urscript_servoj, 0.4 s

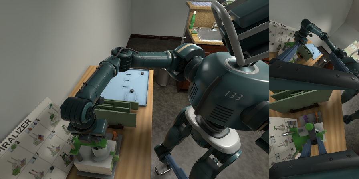R joints 100 14 -95 64 98 -104 -7, 540 -109 239, -10 -18 -98, -83 55 -2, 21. L joints 56 33 -15 88 -58 85 -19, 483 135 423, -7 -99 -10, -91 2 42, 110. Torso joints 459. Base. Camera 537 190 715, -35 -66 -66, -89 46 1
servoj([1.7535, 0.2528, -1.6592, 1.1202, 1.7055, -1.8064, -0.1283]) # right
rq_move(206) # right
servoj([0.9760, 0.5675, -0.2646, 1.5394, -1.0043, 1.4847, -0.3357]) # left
rq_move(0) # left
set_torso([0.459])
set_base([0.000, 0.000, 0.0000])

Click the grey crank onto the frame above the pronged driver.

servoj([1.7475, 0.2530, -1.6573, 1.1152, 1.7077, -1.8056, -0.1330]) # right
rq_move(255) # right
set_base([0.000, 0.000, 0.0001])
